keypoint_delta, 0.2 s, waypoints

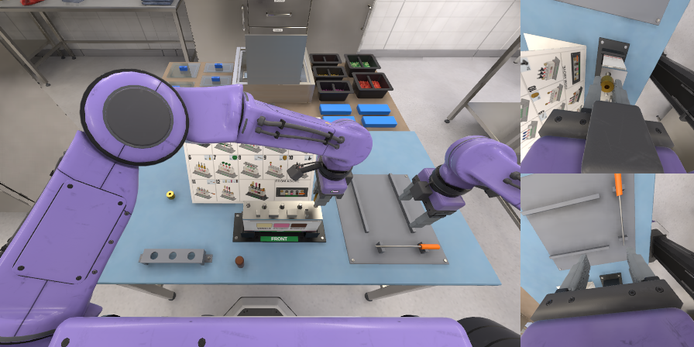R 393 517 248, 0 100 0, 0 0 -100, 67. L 158 508 283, 0 100 0, 0 0 -100, 24. Base. Head 0 55. Camera 694, 0 82 57, 100 0 0

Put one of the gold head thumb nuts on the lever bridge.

R500500500 L499501499501501524501501477 B500500500 E500499
